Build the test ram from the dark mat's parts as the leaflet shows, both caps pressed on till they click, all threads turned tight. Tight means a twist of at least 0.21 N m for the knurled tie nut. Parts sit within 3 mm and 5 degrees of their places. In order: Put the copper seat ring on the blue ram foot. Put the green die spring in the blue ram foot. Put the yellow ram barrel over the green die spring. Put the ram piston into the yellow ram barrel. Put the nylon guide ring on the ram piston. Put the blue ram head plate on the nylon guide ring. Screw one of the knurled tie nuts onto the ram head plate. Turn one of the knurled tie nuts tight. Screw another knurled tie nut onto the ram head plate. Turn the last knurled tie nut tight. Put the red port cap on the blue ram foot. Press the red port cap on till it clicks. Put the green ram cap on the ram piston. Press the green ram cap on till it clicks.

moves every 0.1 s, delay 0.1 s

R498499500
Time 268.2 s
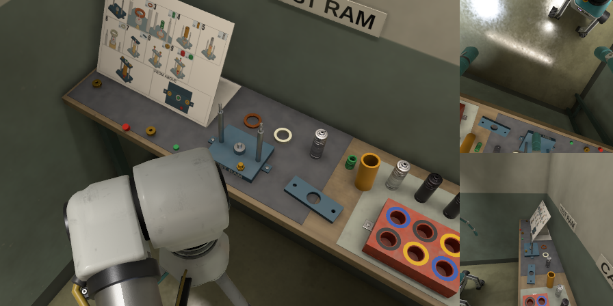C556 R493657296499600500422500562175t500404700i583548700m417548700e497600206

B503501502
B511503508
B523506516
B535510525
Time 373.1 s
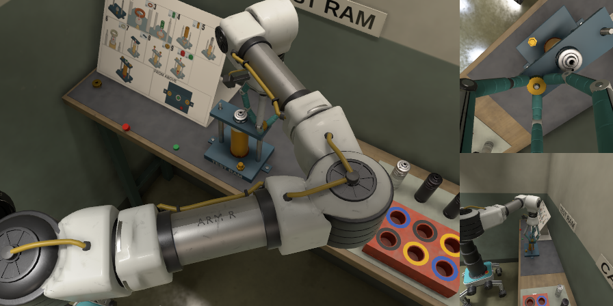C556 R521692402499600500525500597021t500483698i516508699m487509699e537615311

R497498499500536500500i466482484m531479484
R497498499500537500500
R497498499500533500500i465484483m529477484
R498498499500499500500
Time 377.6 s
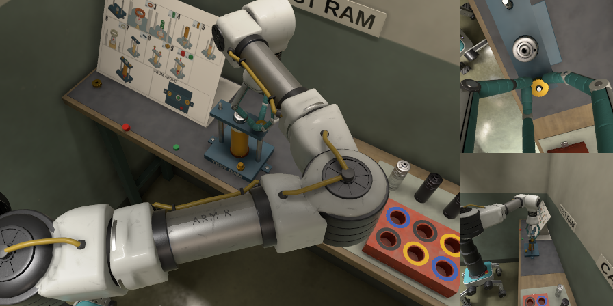C556 R519691402499600500599501513017t500487698i516507699m491489694e537615312

R503501499500513499500t500499500i490502498m501513503
R503501499500513499500t500499501i491502498m501513503
R503501498500513499500i492502498
R503501498500513499500i490503498m502511503
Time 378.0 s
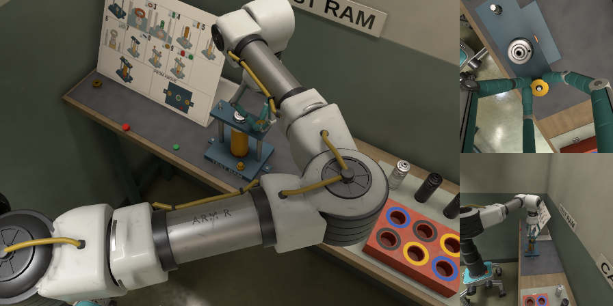C556 R519691403500600500600500499018t500486698i517506700m490490694e537615312

R503501498500512499500t500501499i492500498m503514503
R503501498500512500500i493501499m502514504
R503501498500512500500t500499500m501514504
Rt500501500i491502498m503512503
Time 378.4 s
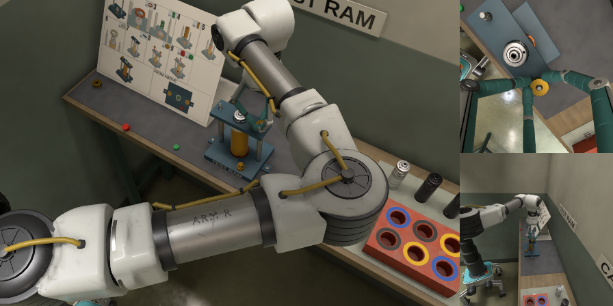C556 R519691403500600500599500485018t500485698i518504700m489492695e537615312

R503502498500505499500t500502500i490501498m505512502
R502502498m504512502
Rt500501500i491502498
Rt500499500i493503498m502513502
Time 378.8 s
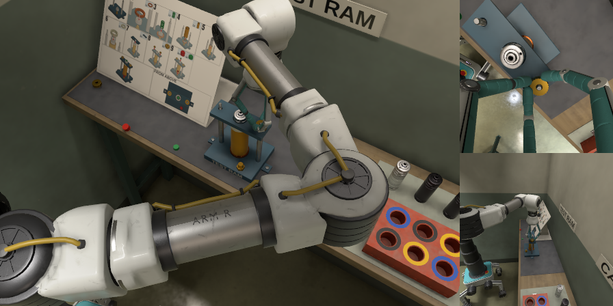C556 R519691403499600500597501478018t500486698i518504700m488492696e537615312

Ri494503499m501513503
R500499499500500500500t500499500
hold
Rm501513503
hold
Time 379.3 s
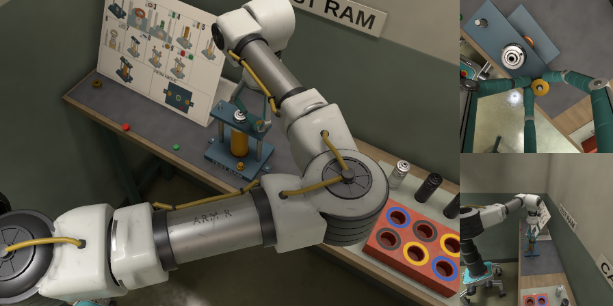C556 R519691403499600500597501477019t500485698i518506700m488494696e537615312

hold
Rt500499500m498507502
Rt500496501i498503499m494509503
Rt500490501i504507499m488513503
Rt500488501i507508500m485515503
R499500499t500491500i508507500m489513501
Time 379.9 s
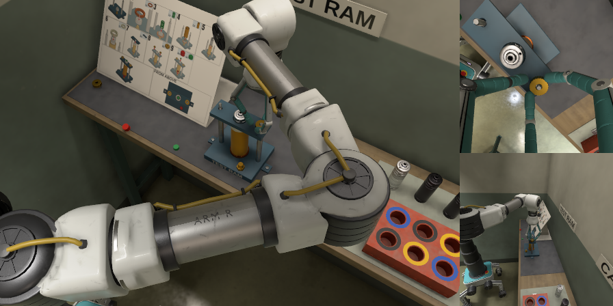C556 R520691403499600500597501477031t500477699i520511699m479503699e537615312

Ri505503500m497510500
Ri502501500m501506500
Rt500499500
hold
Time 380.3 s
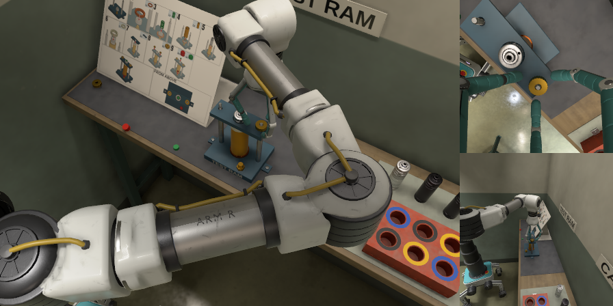C556 R520691403499600500597501477047t500471699i526515700m474515699e537615312

hold
R500495499
R501493498
R502490497
R501490497
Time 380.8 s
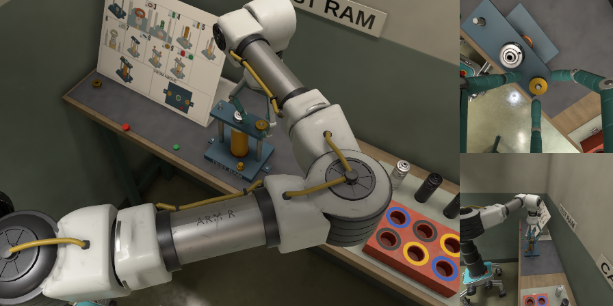C556 R520690402500600500597500477047t500470699i526515700m474515699e537615312

R500491498500500499500
hold
hold
hold
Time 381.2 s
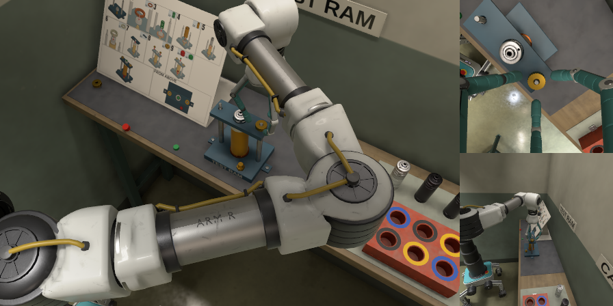C556 R521688402500600500597500477047t500470699i526515700m474515699e537614311

hold
R498503500t500501500i499499500m501500500
R498507501t500508498i489494497m510494497
R498511501t500502500i498499500m502499500
R498510500500496500500t500504499i494497498m505497499
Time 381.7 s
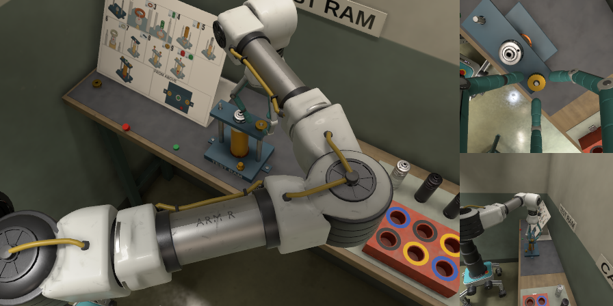C556 R521689402500600500597500477036t500475698i520512698m479512698e537614312

R498507499500477500500t500512497i486492496m514492496
R498503499500454500500t500501500i498499500m502499500
R499500499500437500500t500507499i491494498m509495498e500500499
R498499500500429500500t500494503i506502503m495505503
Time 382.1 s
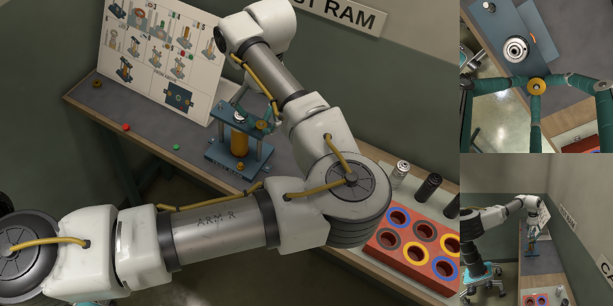C556 R521692402500600500600500507027t500480698i516510698m483509698e537616312

R499498500500427500500t500496502i507503502m494505503
R498498500500427500500t500494502i509503502m493507503
R499499499500427500500t500498500i503501500m498502500e500501500
R499499499500431500500i499500500m501499499
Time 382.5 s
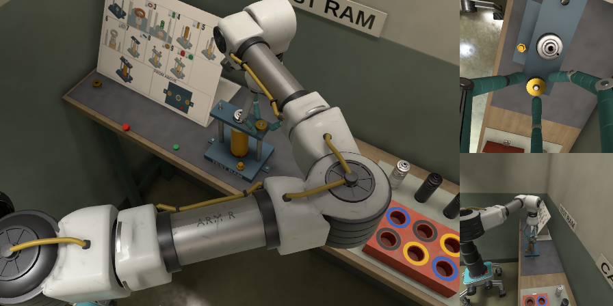C556 R521692402500600500562500578039t500475700i523513700m477514701e537616312

R499498499500450500500t500501500
R498498499500472500500t500501500
hold
Rt500503500i497498500m502498500
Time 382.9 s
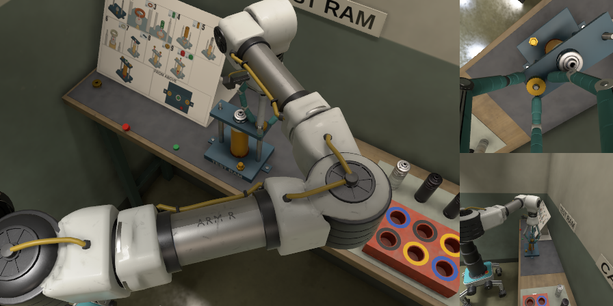C556 R521692402500600500513500599037t500476700i521513700m479513700e537616312

Rt500506500i495497500m504497500
Rm504497500
Rt500505500i495497500m504498500
Rt500502499i498499499m501499499
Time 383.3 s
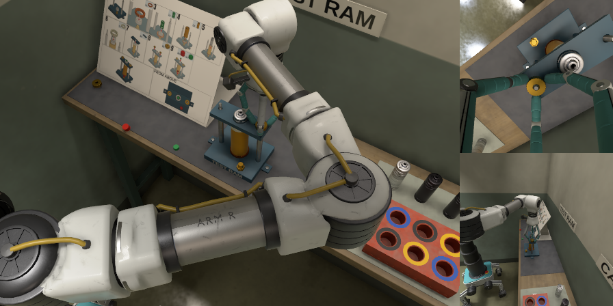C556 R520692402500600500512500599027t500481700i517510700m482510700e537616312

Rt500511496i487492495m513493495
Rt500519492i477486489m523487490
Rt500524491i471483487m529483487
Rt500525490i469483485m531481485
hold
Rt500527489i467482484m534478483
hold
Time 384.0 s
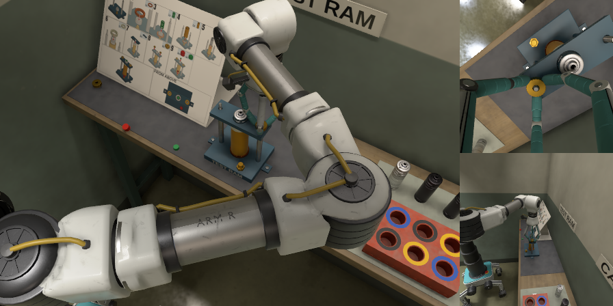C556 R520692402500600500513500599021t500484698i514508698m484510698e537616312

Ri466482483m535477482
R500498500500502499500
R500498500500506499500
R499498500500509500500
R499497500500511500500
R499497500500512500500i465484483m533476482
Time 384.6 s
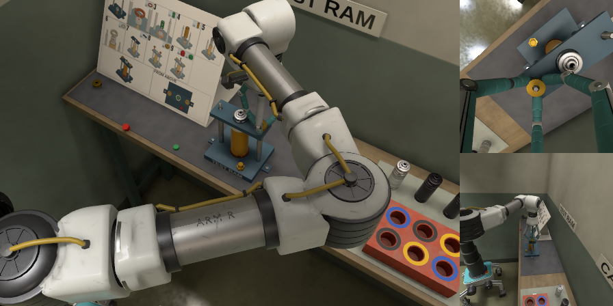C556 R520692402500600500519500598021t500484698i514507698m485511698e537616312

R499498500500513500500
R498498500500513500500i464486483m532474482
R498498499500513500500
R498498499500512500500i463489484m530472483
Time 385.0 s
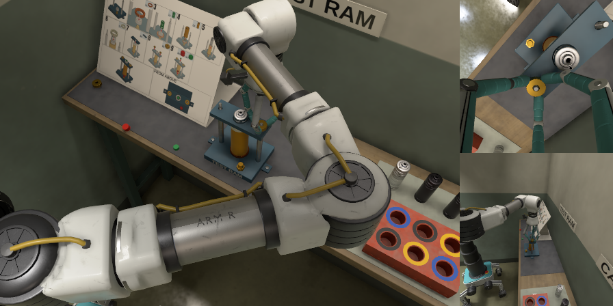C556 R520692402500600500532500595021t500484698i515505698m486512698e537616312

R499498499500512500500m529470483
R499497500500511500500i462491483m529469482
R499497500501509500500
R498498500500506499500t500526490i460493483
